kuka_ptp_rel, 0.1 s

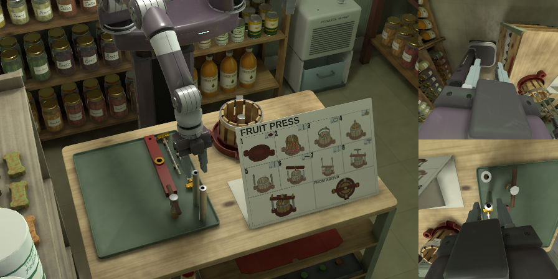R joints -6 56 20 49 0 43 0, 641 -122 1036, 21 2 -98, 11 -99 0, 38. L joints 82 -12 34 128 0 31 0, 92 411 1136, 0 -1 -100, 99 -14 0, 36. Torso joints 862. Base. Camera 1646 -447 2173, -68 25 -69, 34 94 1

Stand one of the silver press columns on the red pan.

R: PTP_REL {A1 -0.03, A2 1.05, A3 -0.12, A4 -0.62, A5 -0.01, A6 -0.31, A7 0.03}
